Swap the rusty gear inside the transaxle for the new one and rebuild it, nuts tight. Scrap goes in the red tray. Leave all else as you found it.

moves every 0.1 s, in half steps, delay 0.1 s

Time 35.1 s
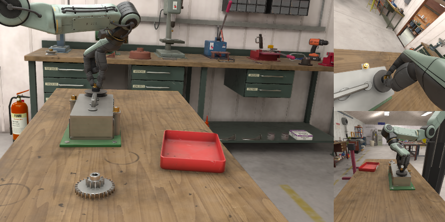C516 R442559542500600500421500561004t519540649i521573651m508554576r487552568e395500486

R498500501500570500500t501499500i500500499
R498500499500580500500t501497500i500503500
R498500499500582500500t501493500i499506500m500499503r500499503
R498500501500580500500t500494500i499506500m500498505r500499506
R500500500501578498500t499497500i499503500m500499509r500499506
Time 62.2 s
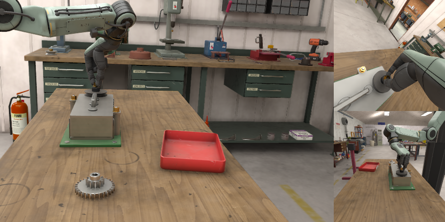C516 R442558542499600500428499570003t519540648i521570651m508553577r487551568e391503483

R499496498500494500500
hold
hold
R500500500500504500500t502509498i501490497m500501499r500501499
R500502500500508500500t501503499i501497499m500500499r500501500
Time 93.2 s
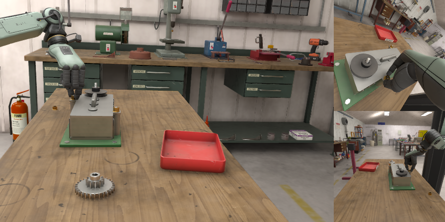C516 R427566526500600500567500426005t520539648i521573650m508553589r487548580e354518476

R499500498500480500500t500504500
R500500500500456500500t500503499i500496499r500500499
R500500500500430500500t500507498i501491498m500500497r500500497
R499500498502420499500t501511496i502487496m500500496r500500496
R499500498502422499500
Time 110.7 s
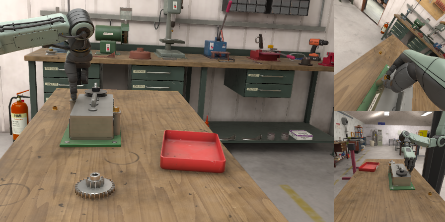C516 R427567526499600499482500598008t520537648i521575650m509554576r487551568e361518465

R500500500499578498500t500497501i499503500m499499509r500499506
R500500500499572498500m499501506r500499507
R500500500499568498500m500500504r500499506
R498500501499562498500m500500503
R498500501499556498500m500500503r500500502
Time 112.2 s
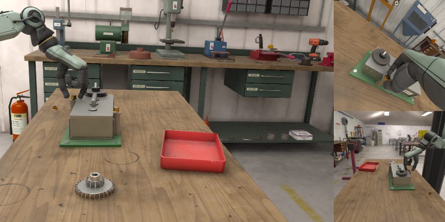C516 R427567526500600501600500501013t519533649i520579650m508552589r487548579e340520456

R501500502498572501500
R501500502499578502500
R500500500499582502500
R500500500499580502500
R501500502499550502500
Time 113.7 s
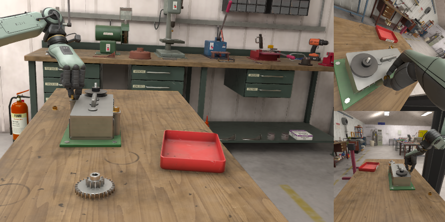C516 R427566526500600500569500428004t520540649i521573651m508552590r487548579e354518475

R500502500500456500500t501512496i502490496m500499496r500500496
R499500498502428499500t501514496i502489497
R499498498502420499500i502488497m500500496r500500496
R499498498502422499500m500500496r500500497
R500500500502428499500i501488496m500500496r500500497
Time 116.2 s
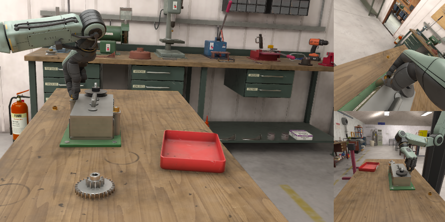C516 R427567526501600501437500578002t519542649i521572650m508554576r486551567e369516469

R500500500498482501500
hold
R498500501498500501500
Rt501510497i501491497
R500500500498504501500t501503499i501497499
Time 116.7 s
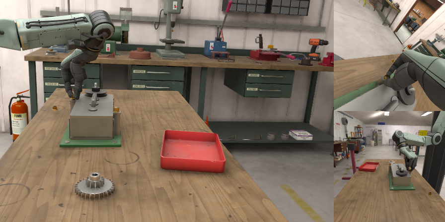C516 R427566526500600500426500567002t519541649i521571650m508554576r486551567e376513473

R500500500500508500500t501500500i500501500
R498500501500514500500t500499500
R498500501500526500500i499501500
R500500500500552500500t500499500
R500500500500578500500t501498500i500503500
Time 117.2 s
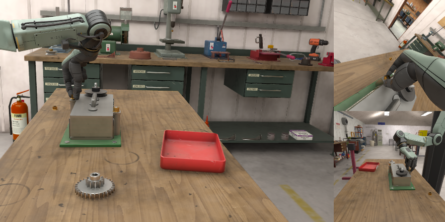C516 R427566526500600500439500579005t519539649i521573650m508554576r486551567e373514471

R498500499499588498500t501493500i499506500m500499503r500499504
R498500499499588498500i499506500m500498505r500499506
R498500501501584498500t500496500i499503500m500499509r500499507
R500500500501578498500t500499500m500501506r501499507
R500500500499572498500t500501500i500499500m500500504r501499506
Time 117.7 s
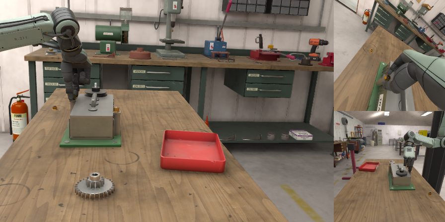C516 R427567526499600500514500599014t519533649i520580650m508552583r486550574e352519462

R500500500499568498500m500500503r501499505
R500500500501562498500
R500500500501556498500m499500503
R500500500499554498500m499500503
R500500500500552500500
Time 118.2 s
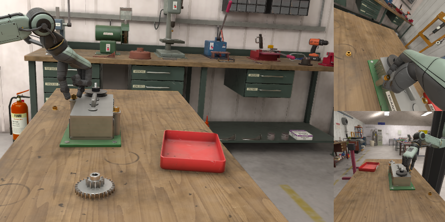C516 R427566526499600500567500574013t519534649i520579650m508552588r487549580e339520456

R501500502500550500500
R501500502499550498500
R498500501499552498500
R498500501500552500500
R500500500500554500500
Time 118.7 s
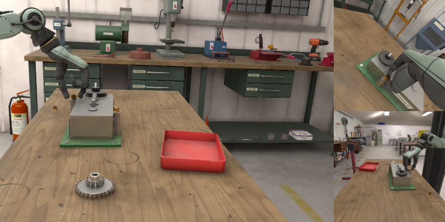C516 R427566526500600500594500534013t519534649i520579650m508552589r487549580e337520453

R500500500500558500500
R501500502498564501500
R501500502498568501500
R501500502500574500500
R500500500501578502500
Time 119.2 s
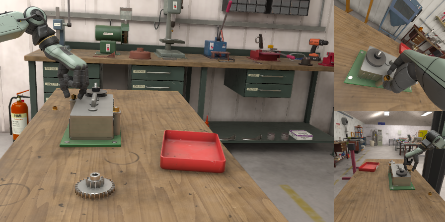C516 R427566526501600500597500475013t519534649i520579650m508552589r487549580e343520460

R500500500499582502500
R501500502499578502500
R501500502499550502500
hold
hold
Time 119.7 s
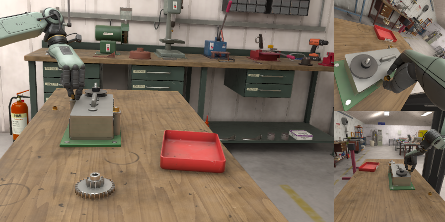C516 R427566526501600500565500424013t519534649i520579650m508552589r487549580e354518476

hold
Rt500503500i500498500
R501500502500496500500t500506500i501495500
R501500502500494500500i501495500
R500500500500492500500t500506500i501495500
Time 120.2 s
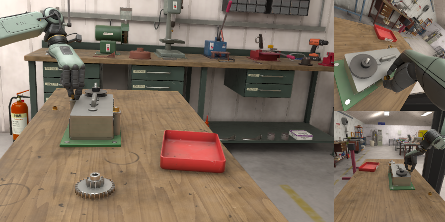C516 R427566526500600500567500426006t520538649i521575650m508552589r487549580e354518476

R498500499500488500500t500505500i500495500
R498500499500482500500t500502499i500499499
R500500500500456500500t500505498i500495498m500500499r500500499
R500500500500430500500t500510497i501491497m500500496r500500496
R499500498502420499500t501512496i502488496
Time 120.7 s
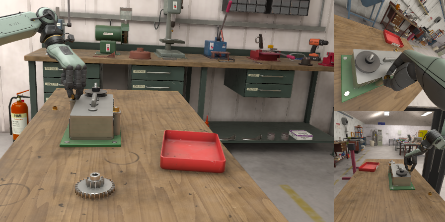C516 R427567526499600500584500446003t520541649i521572650m508553589r487549579e351519471

R499498498502422499500m500500496r500500496
R499498498502426499500t501512496m500500496r500500497
R500500500502432499500r500500497
R500498500501438498500m500500496r499500497
R499498498501440498500m500500496r499501497
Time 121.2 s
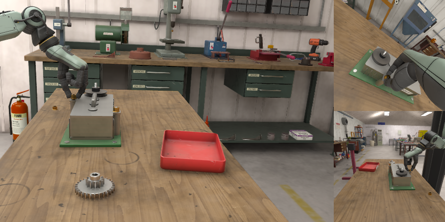C516 R427567526499600499599501512002t520542648i522572649m508553583r487549573e341520456

R499498498502444499500r500501497
R500498500502448499500m500500497r500501497
R500498500502450499500t501511497m500500497r500501497
R500498500500450500500
R502500499500450500500m500501498r500502499
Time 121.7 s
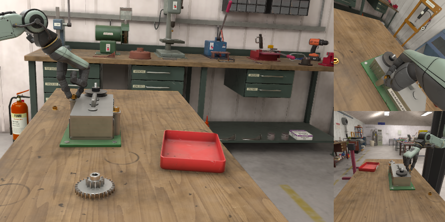C516 R427567526500600500580500559002t519542648i522572649m508553577r486550568e337520453

R500500500501448502500
R500498500501444502500
R500500500500442500500
R500500500500438500500
R500500500500432500500
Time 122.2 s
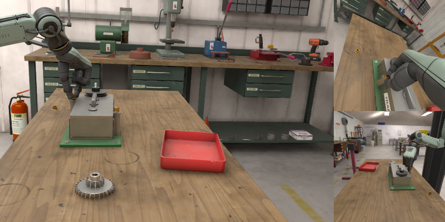C516 R427567526500600500540500592002t519542648i522572649m508554576r486552568e342520457

R500500500501426502500
R500500500501420502500
R500500500500416500500
R500500500498412501500
R500500500499410502500
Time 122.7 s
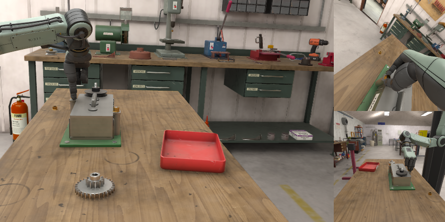C516 R427567526501600501467500594002t519542648i522572649m508554576r486552568e360518465

R500500500499416502500
R500498500498446501500
hold
R498500501
hold
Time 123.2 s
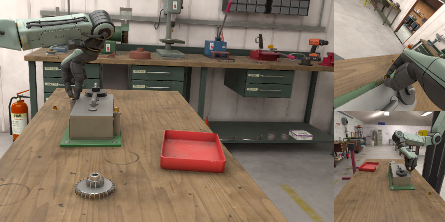C516 R427566526500600500426500567002t519542648i522572649m508554576r486552568e375513473

Rt502509498i501492498
R500498500501504502500t501503499i500497499
R498498501500508500500t500499500i500501500
R498500501500514500500
R500500500500526500500i500501500
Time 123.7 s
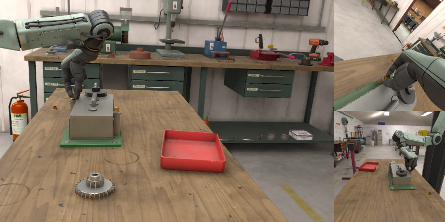C516 R427566526500600500429500570005t519540649i522573649m508554576r486552568e375513472

R500500500500552500500t501500500i500501500
R499500498500578500500t501498500i500503500
R498500499500588500500t501496500i500504500
R498498499499588498500
R500500500499584498500t500496500i499502500m500500502r500499503
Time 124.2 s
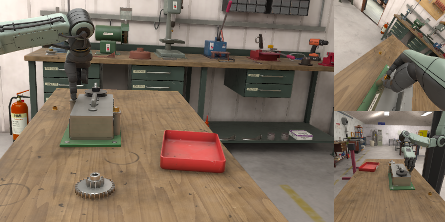C516 R427566526499600499482500598010t520537649i522576649m508554576r486552568e361518465

R501500502501578498500t500498500m500499508r500498506
R500500500501572498500m500497506r500499506
R500500500499568498500m500500506r500499506
R498500501499562498500m500501505r500499505
R498500501499558498500i500500501m500501505r500498505
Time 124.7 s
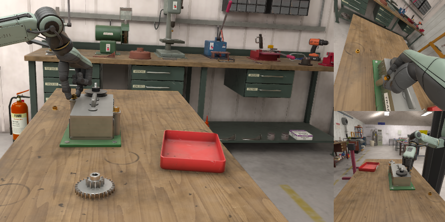C516 R427566526499600500550501587012t519534649i521578650m508552583r486550576e343520458

R500500500499554498500m500500503
R502500499499552498500m500500503
R500500500499550498500
R500500500499550498500m500500502
R500500500500552500500
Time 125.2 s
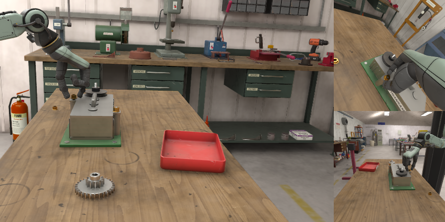C516 R427566526500600500586500552012t519534649i521578651m508553589r486548579e337520454

R498500501500552500500
R499500502500554500500
R501500502500558500500
R502500501500564500500
R500500500498568501500
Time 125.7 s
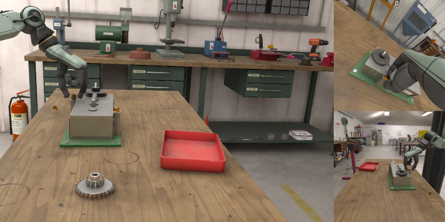C516 R427566526500600500600500501012t519534649i521578651m508552589r486548579e340520456

R501500502498574501500
R501500502498578501500
R501500502499582502500
R500500500499578502500
R500500500499550502500
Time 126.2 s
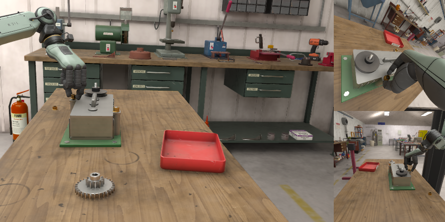C516 R427566526500600500576500434012t519534649i521578651m508552589r486548579e351519470

hold
hold
R498498501500500500500
hold
hold
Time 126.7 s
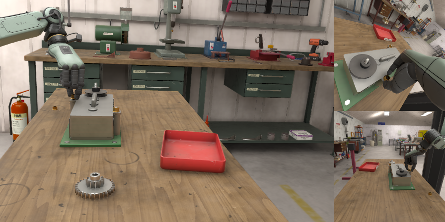C516 R427566526500600500565500424012t519534649i521578651m508552589r486548579e355517476

hold
hold
R499500498500498500500t500504500i500495500
R499500498500496500500t500505500i500493500
R500500500500494500500t500505500i501493500
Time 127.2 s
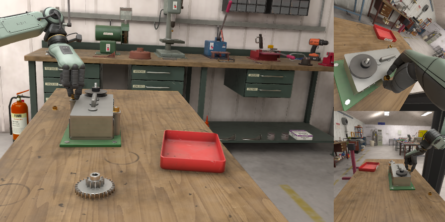C516 R427566526500600500566500425007t520537649i521574651m508552589r486548579e354518476

R500500500500492500500t500505500i501495500
R500500500500490500500t500504500i500498499
R500500500500482500500t500503499i501494498
R500502500500458500500t501508497i502489496m500500496r500500497
R500500500500434500500t501512496i503485495r500500496
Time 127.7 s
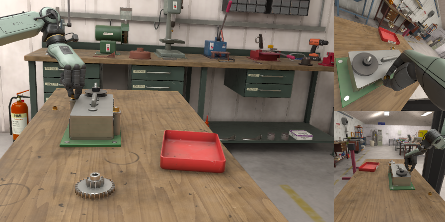C516 R427566526500600500576500435003t520540649i521572650m508553589r486548579e353518474

R500500500502424499500m500500496
R500500500502426499500i502486496m500500496r500500497
R498500501502432499500m500500496r500500497
R498500501502436499500m500500496r500500497
R498500501502440499500m500500496r500501497
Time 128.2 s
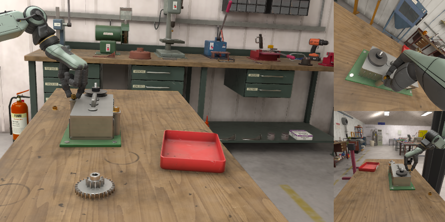C516 R427566526499600499600501496002t519541648i522571651m508553582r486549574e343520459

R498500501502444499500m500500496r500501497
R498500499502448499500
R498500499502450499500m500501497r500501497
R500500500500452500500
R500500500501454502500
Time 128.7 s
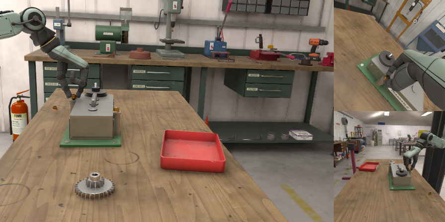C516 R427566526500600500589500546002t519541648i522571651m508554577r486550569e337520453

R498500499501454502500r500502499
R498500499500454500500
R498498501500460500500
R498494499501468502500
R499494498501480502500
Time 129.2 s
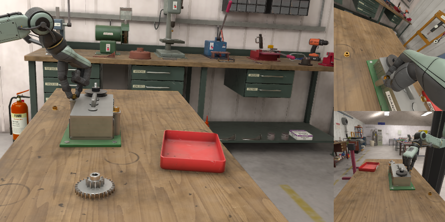C516 R427566526500600500564500577003t519541648i522571651m508554576r486552568e338520455

hold
hold
R498498499500490500500t503511497m500500499
R498502501500476500500
R500502500500460500500
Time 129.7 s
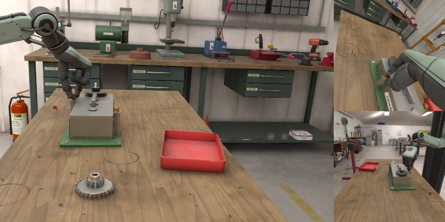C516 R427566526500600500554500584003t519541648i522571651m508554576r486552568e340520456

R498500499500448500500
R498500499501440502500
R498500499499434502500
R499500498498428501500
R499502498500424500500
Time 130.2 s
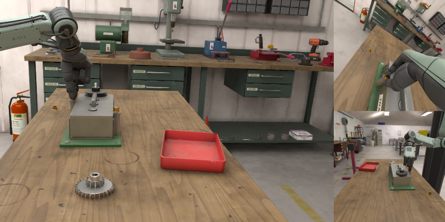C516 R427566526500600500503500600003t520541648i522571651m508554575r486552568e351520461

R499500498501422502500
R499500498499424502500
R499498498499440502500
R499494498498460501500
R499494498500480500500
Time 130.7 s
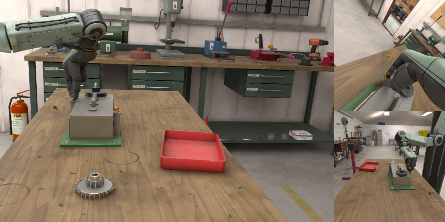C516 R427566526500600501442499581003t520541648i522571651m508554575r486552568e370515469

hold
hold
hold
R500494500
R500488500
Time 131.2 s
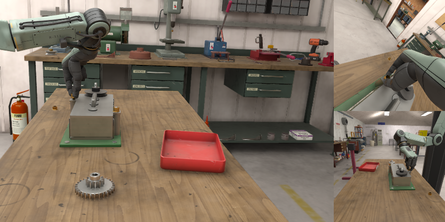C516 R427565526500600501437499578003t520541648i522571651m508554575r486552568e372515471

R500486500
R500486500
hold
R500498500
R500500500498500501500
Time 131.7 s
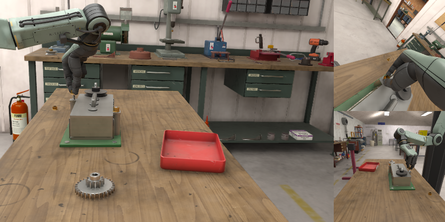C516 R427562526500600501437499578003t521540649i522570651m508554575r486552568e372514471

hold
hold
R497496505500506500500
R497492511500512500500
R492490525500520500500
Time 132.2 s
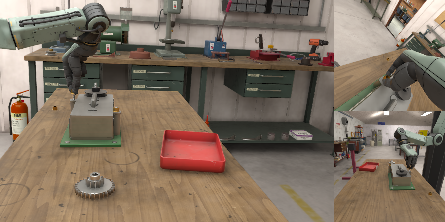C516 R427562527499600500440500580003t521540649i522570651m508554575r486552568e372515471

R488492541502528499500
R485494550500532500500
R486496554500534500500
R487498558502534499500
R484500556502534499500
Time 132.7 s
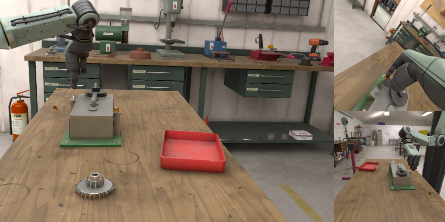C516 R423560539499600500464500593003t521540649i522570651m508554575r486552568e366516471

R484500556501536498500
R484502556501536498500
R485506552502534499500
R488510547502534499500
R489516542502534499500
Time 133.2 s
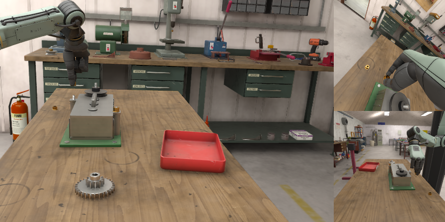C516 R419561554499600500496500600003t521540649i522570651m508554575r486552568e360517471

R489522536502534499500
R490528532500536500500
R491530529499536498500
R492536525501534498500
R493540519502534499500
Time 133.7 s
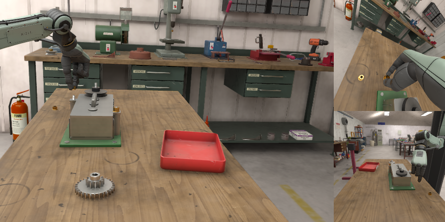C516 R417567563499600500529500596003t521540649i522570651m508554575r486552568e355518471

R495544514500536500500
R497546513499534498500
R496550509499534498500
R497550505499532498500
R499542502499524498500
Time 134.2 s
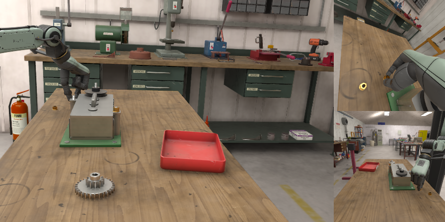C516 R415580567499600500559501581003t521540649i522570651m508554575r486552568e351519470

R500532500502514499500
R500524500502506499500
R499520498500502500500
hold
R500502500
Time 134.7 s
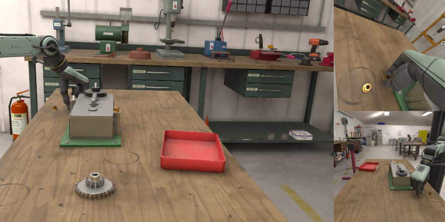C516 R415588567499600500566500575003t521540649i522570651m508554575r486552568e351519471

hold
hold
Rt501509498i501490497
Rt500503499i500497499
Rt500499500i500501500
hold
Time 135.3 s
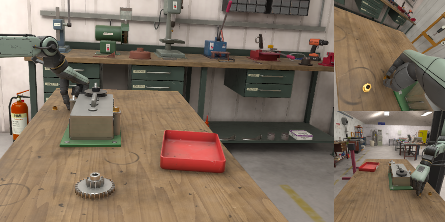C516 R415588567499600500566500575004t520539649i522571651m508554575r486552568e351519471

Ri500501500
Rt500499500i500501500
Rt501497500i500503500
Rt500493499i499509499m500499503r500498503
Rt499492500i498512499m500499505r500497507
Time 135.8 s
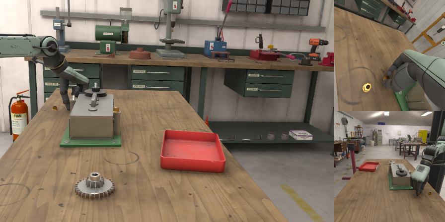C516 R415588567499600500566500575008t521537649i522573651m508554575r486552568e351519471

Rt499495500i498508499m500499510r500497508
Rt499499500i499502500m500499509r500499507
Rm500500507r500499505
Rm500500503
R500498500m500500503r500500502
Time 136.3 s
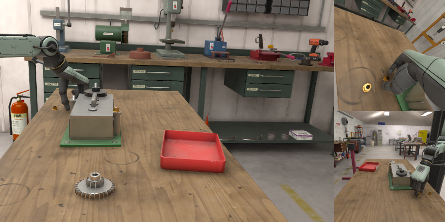C516 R415588567499600500566500575017t519531648i520582650m508552587r486548578e351519471

R500496500i500499500
R500488500
R500478500500502500500
R500458500500506500500
R501440498500512500500
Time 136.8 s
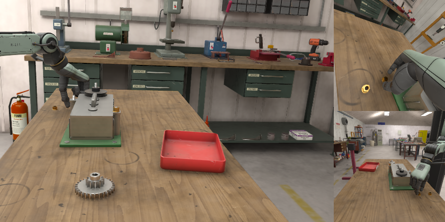C516 R415584567499600500567500574017t519531648i520582650m508552589r486549580e351519471

R506422492500522500500
R512410484498530501500
R519410472498534501500
R527418464498534501500
R536432451498534501500
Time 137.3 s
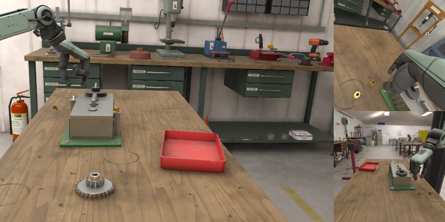C516 R419562563500600501583500556016t519531648i520582650m508552589r486549580e350519470

R544442440498536501500
R551456430498536501500
R556468423498534501500
R558484418498532501500
R562494415498530499500
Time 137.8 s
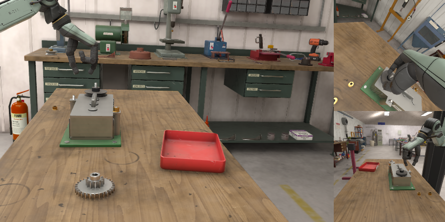C516 R432549545499600501596500526016t519531648i520582650m508552589r486549580e352519470

R562498415498528499500
R562500415498528499500
R562502415498528499500
R562502415500530500500
R562506417500530500500
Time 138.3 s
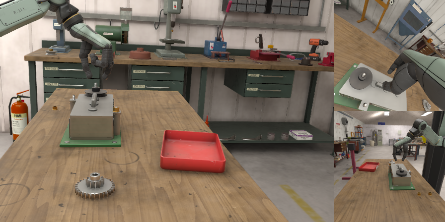C516 R449549522499600500600501500016t519531648i520582650m508552589r486549580e354519467

R560512417498530499500
R559520420498532499500
R554528425498532499500
R542538443498530499500
R529542461498526499500
